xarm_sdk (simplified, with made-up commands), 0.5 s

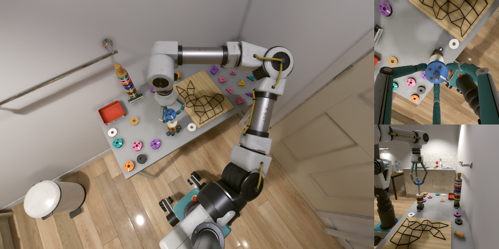R 464 -195 999, 0 0 -100, -100 4 0, 49, tips 0 -31 199, 27 16 199, -27 16 199. Camera 162 -44 1721, 27 -23 -93, -64 -77 0
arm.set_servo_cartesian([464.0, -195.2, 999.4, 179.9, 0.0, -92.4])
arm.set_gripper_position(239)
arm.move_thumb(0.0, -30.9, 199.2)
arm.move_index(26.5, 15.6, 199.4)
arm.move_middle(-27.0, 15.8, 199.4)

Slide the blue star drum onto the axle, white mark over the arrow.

arm.set_servo_cartesian([463.6, -195.3, 918.4, 179.9, 0.1, -92.5])
arm.set_gripper_position(168)
arm.move_thumb(0.0, -26.7, 198.2)
arm.move_index(20.5, 11.7, 197.3)
arm.move_middle(-20.1, 11.8, 197.4)
